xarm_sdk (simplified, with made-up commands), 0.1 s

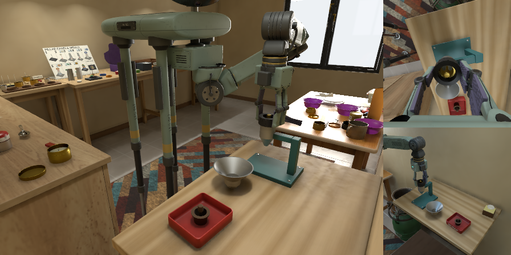R 552 -148 172, 0 0 -100, 97 -22 0, 54. Camera 814 -797 417, -60 70 -38, 76 65 -2
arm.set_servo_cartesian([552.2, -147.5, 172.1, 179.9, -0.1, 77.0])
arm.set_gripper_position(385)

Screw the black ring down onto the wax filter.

arm.set_servo_cartesian([552.2, -147.5, 172.1, 179.9, -0.1, 57.5])
arm.set_gripper_position(315)
